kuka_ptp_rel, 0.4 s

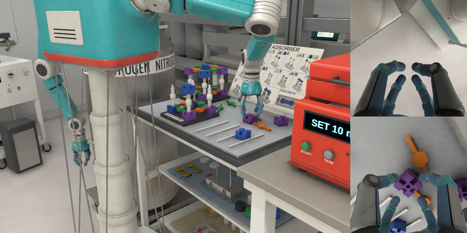R joints 46 67 -79 94 -107 56 -36, 396 -403 916, 1 0 -100, -23 -97 0, 52, tips 0 -33 123, 33 0 123, 0 33 123, -33 0 123. L joints -2 29 -71 50 -160 24 -36, 82 341 592, 0 0 -100, 0 -100 0, 20, tips 0 17 123, 17 0 123, 0 -17 123, -17 0 123. Torso joints 650. Base. Camera -755 -1005 1361, 71 62 -34, 64 -76 -4

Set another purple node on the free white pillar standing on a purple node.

R: PTP_REL {A1 -1.42, A2 -2.46, A3 -0.54, A4 -3.34, A5 -1.04, A6 -1.82, A7 -0.68}
